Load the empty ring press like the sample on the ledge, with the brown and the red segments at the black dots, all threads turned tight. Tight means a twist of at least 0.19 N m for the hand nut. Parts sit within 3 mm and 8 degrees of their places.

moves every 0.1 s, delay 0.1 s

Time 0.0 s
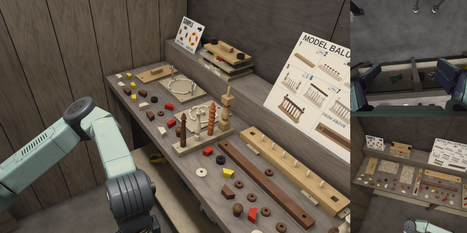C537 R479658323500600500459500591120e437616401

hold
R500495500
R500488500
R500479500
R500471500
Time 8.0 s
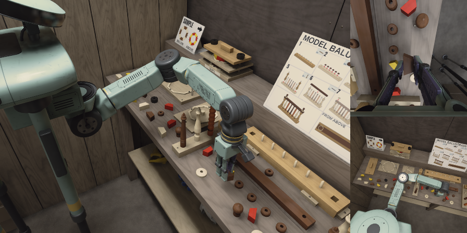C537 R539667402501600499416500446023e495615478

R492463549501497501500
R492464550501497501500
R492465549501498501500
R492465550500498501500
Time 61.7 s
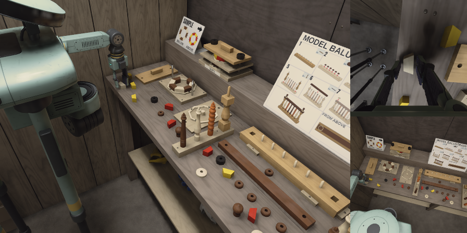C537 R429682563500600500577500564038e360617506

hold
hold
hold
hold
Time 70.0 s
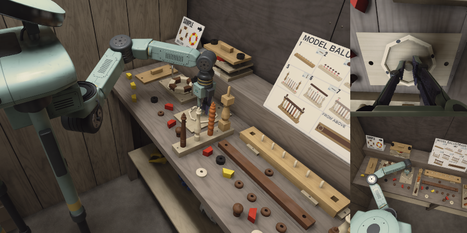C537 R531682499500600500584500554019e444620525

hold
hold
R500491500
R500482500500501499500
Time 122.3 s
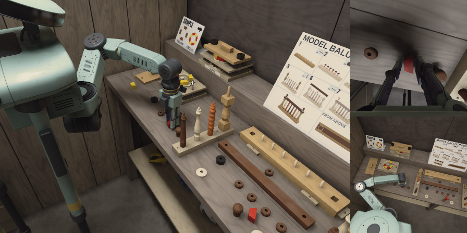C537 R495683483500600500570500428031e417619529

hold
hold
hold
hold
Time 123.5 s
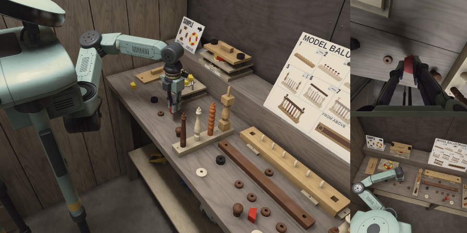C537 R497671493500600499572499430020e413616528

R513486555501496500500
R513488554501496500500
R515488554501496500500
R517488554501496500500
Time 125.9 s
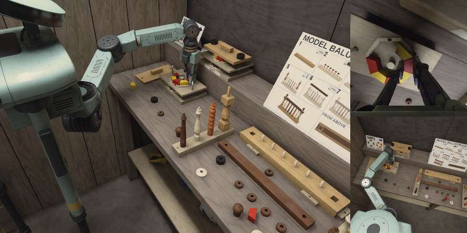C537 R518669550500600500580500440020e431621529

R500503500
hold
hold
R500500500500500500510
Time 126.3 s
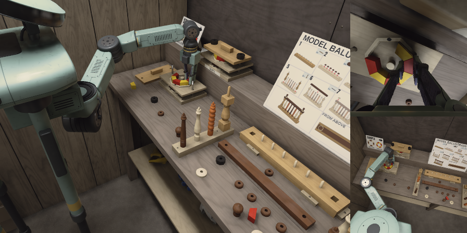C537 R518670550500600500580500440020e431622529

R500500500500500500509
hold
hold
R500496500
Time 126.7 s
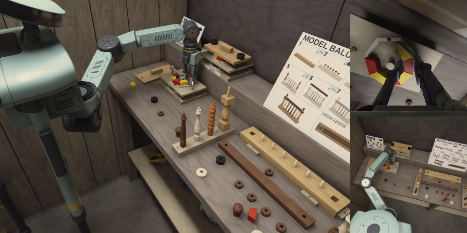C537 R518670550500600500580500439029e431622529

R500489500
R500480497
R499472492
R500469482501499500503
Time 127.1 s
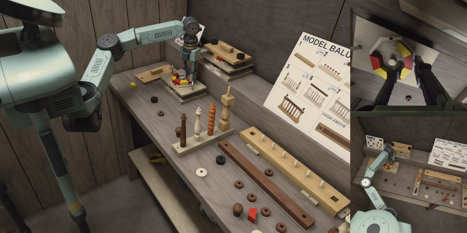C537 R518664549501600500580499439029e431619528

R502470470501498500503
R506476459500498500500e503487495
R509480450500497500500e506488494
R510482445500497500500
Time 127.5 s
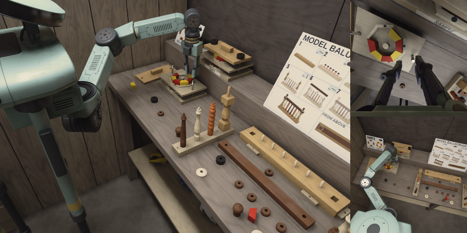C537 R519652535501600501581500442032e431613526

R511483444500497500500
R511484443500497500500
R511485442500496500500
R511485443500496500500e520489489
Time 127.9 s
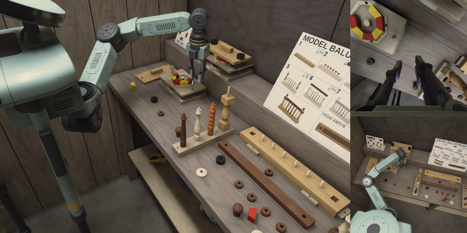C537 R523646515501600502583500445032e435606522

R511485443500497500500e526498492
R511486443500497500500e528497489
R511486442500496500500
R511487442500496500500e531495483
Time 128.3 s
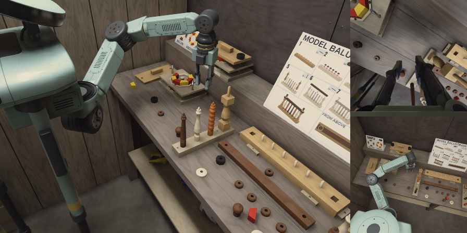C537 R528639487501600503587501450032e445603517

R511490443500496500500e534500484
R511496443500497500500e532497481
R511500442500497499500e533499478
R512507442500497499500e537508478
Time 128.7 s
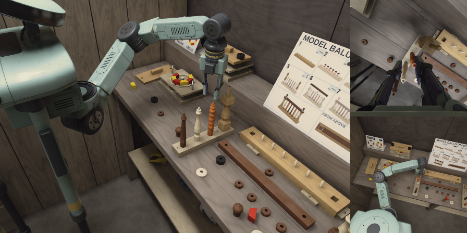C537 R533635463501600504589501455032e459600509

R513514443e537508476
R514518446500498500500e532503474
R514520447e530502471
R514522447500499499500e530505469
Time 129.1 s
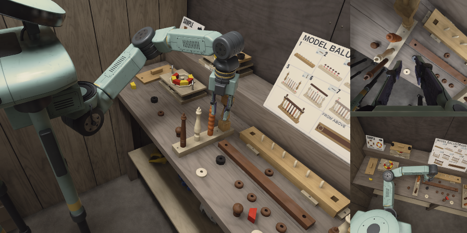C537 R538640441501600505591501458032e474602499

R515524447500499499500
R515524448500498499500
R515524447
R515525447500499499500
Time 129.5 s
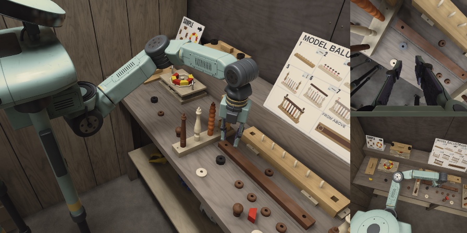C537 R545651416501600506592501460032e487604484

R515525447500499499500
R514524448500498499500
R514524447
R514523451500499499500
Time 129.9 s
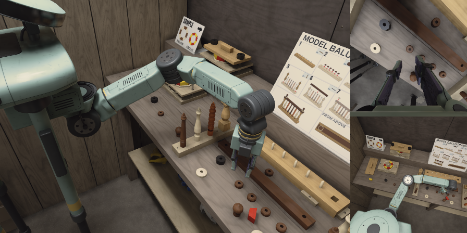C537 R551662393501600507593501462032e497609465

R513522455500499499500
R511520463500499499500
R508516472
R506511481
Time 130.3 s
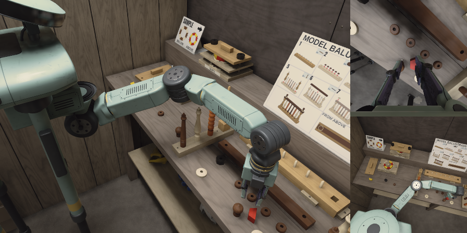C537 R556670375501600507593502464032e503615446

R504507489
R502503495500499499500
hold
R500500500
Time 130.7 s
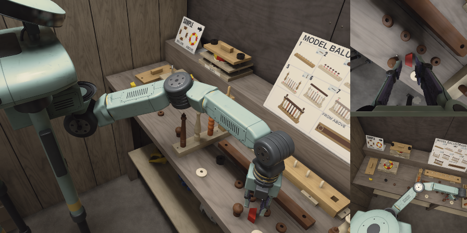C537 R557673371502600507593501465032e504618440

hold
hold
R500507500499501500500
R500514500
R500518500
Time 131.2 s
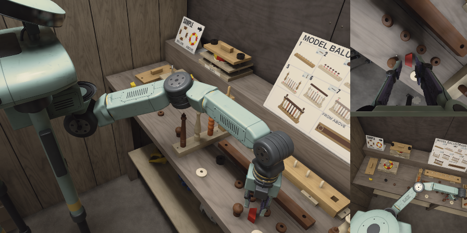C537 R557674371502600507593500464032e504618441

R500516501
R500512501
R500508500
R500505500
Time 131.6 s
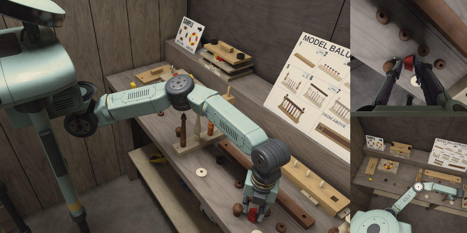C537 R557681371502600506593500464032e505621442

R500503500
hold
R499501500500500501468
hold
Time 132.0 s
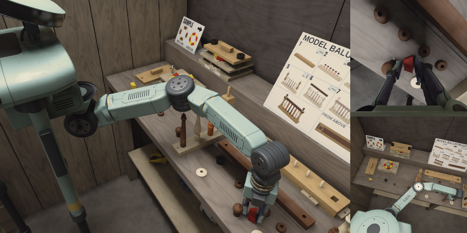C537 R557682371502600506593500464032e505622442

R500500500500500500500
hold
hold
hold
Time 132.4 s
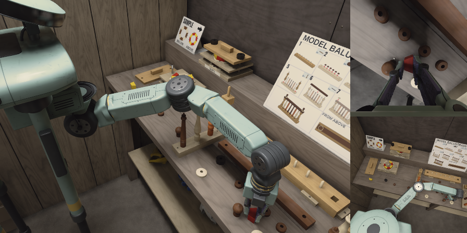C537 R557682371502600506593501464021e505622442

hold
hold
hold
hold
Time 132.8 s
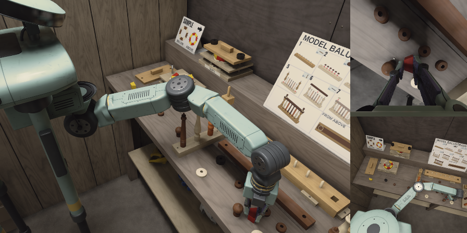C537 R557682371502600506593501464020e505622442

R500493500
R500485501
R501476507500498500500
R502470517500496500500
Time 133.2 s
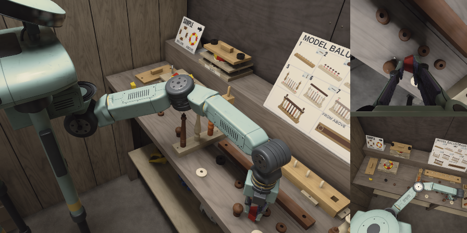C537 R557680371502600506593501464020e505621441

R499469530500494500500
R495468540500492500500
R492471548500491501500
R490472551499490501500
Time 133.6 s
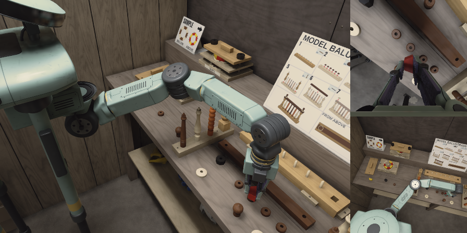C537 R557666383502600506596500472020e502613451

R489474552500490501500e483486545
R488474554500490501500
R488476553500490501500e480491541
R488475553500490501500e482499539
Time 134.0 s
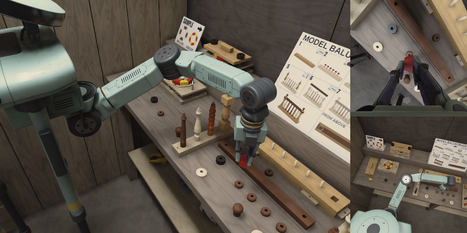C537 R552654405501600505599500486020e494606471

R488475553500490501500e480498536
R489475553500490501500e476492532
R488474554501490501500e474489529
R488475554501490501500
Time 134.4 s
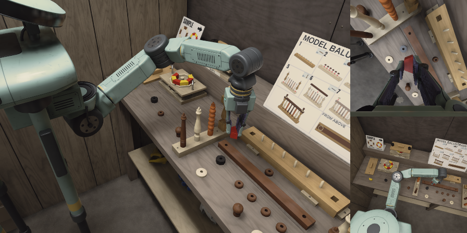C537 R547644427500600505600500501020e484604487

R488477555500489501500
R488479555500489501500
R488485557500490500500
R487493557500490500500
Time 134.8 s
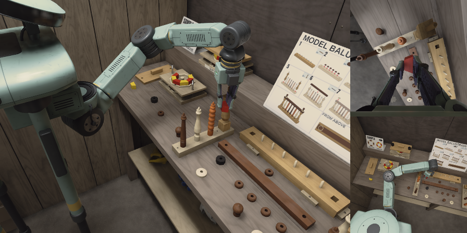C537 R541634451499600505599500516020e472600498

R486502557500489501500e472505526
R486508558501489501500e473509525
R487513557501490501500
R488515558501489500500
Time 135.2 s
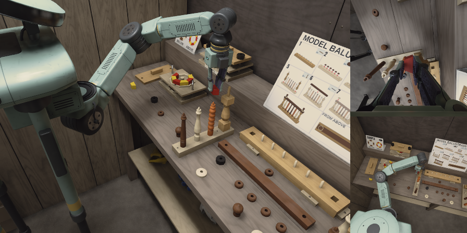C537 R536633472498600504595501530020e460601509

R488516557500489500500
R488516556500489500500
R488517557501489501500
R488516556501489501500
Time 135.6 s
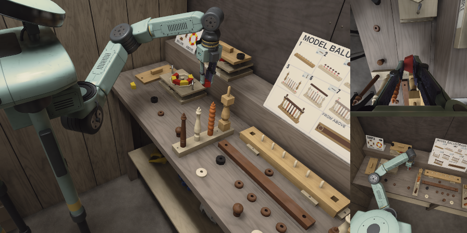C537 R531639496497600504590501544020e448606518

R488517557501489500500
R488516556501490500500
R488517558501489500500
R488516556501489500500
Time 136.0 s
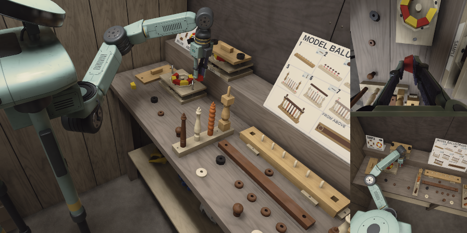C537 R526646520496600504581501558020e441610522

R488516555501490500500
R488517555501490500500
R490516551501490500500
R491513545501491500500
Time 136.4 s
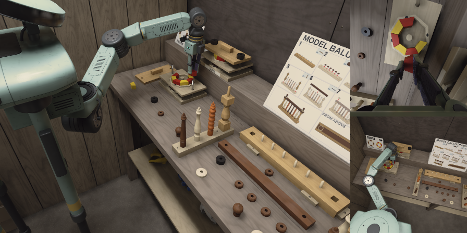C537 R520654547495600503570502572020e438614525

R493510535501493500500
R495507525501495500500
R498504515
R499502508501499500500
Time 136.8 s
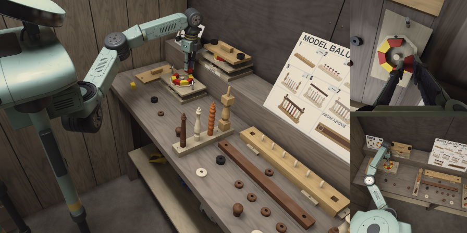C537 R516659563494600503561502579020e439617526

R500501503
hold
hold
hold
R500503499501500500500
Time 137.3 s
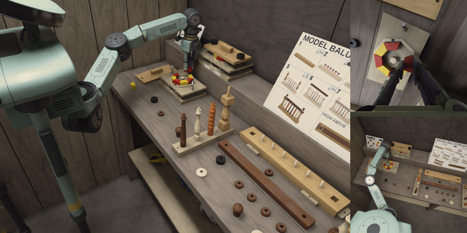C537 R516660565494600504561501579020e440618526

R500507499501499501500
R500511499
R500513499
R499513499
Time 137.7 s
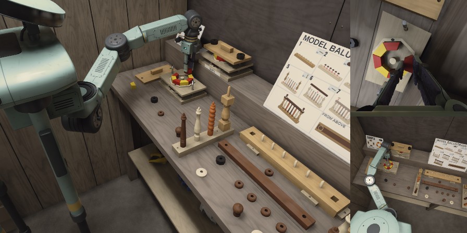C537 R516662565493600504560501580020e439619526

R499510499
R499507499
R500506499
R500505500
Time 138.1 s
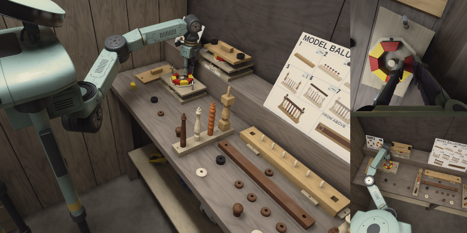C537 R516667565493600504560501580020e438620527

R500504500
hold
hold
hold
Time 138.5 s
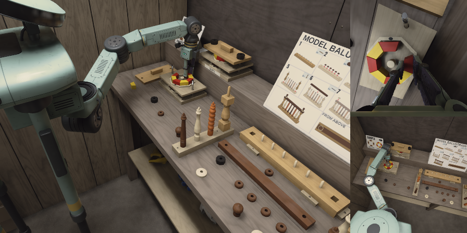C537 R516669564493600504560501580020e438621527

R500500500500500500510
R500500500500500500509
hold
hold
